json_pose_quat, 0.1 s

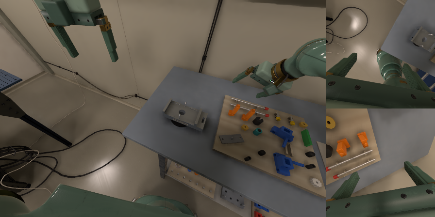R 609 -261 155, 42 22 -88, 23 91 34, 110. L 443 258 331, 0 0 -100, 0 -100 0, 110. Base. Camera 174 14 487, 61 12 -78, 19 -98 0
{"right": {"position": [0.609, -0.261, 0.155], "rotation": [0.199, 0.153, 0.957, 0.146], "gripper": 0.110}, "left": {"position": [0.443, 0.258, 0.331], "rotation": [0.000, 1.000, 0.000, 0.001], "gripper": 0.110}, "base": [0.000, 0.000, 0.000]}

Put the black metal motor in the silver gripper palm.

{"right": {"position": [0.589, -0.291, 0.151], "rotation": [0.140, 0.131, 0.977, 0.089]}}
